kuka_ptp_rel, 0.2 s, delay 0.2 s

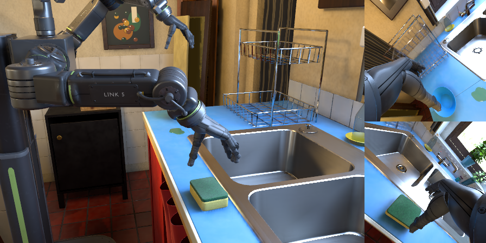R joints 58 91 -58 75 105 -55 -25, 465 -606 108, 0 0 -100, 100 8 0, 81, tips 13 -10 103, 18 89 104, 3 90 105, -11 90 102, -24 88 86. L joints 139 10 -114 88 103 -69 74, 525 -34 312, 0 0 -100, -100 0 0, 81, tips 13 10 103, 18 -89 104, 3 -90 105, -11 -90 102, -24 -88 86. Torso joints 734. Camera 250 -1227 417, 22 92 -32, 97 -23 -1

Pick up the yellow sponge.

R: PTP_REL {A1 -2.56, A2 0.06, A3 -2.37, A4 0.55, A5 1.99, A6 4.71, A7 -1.16}
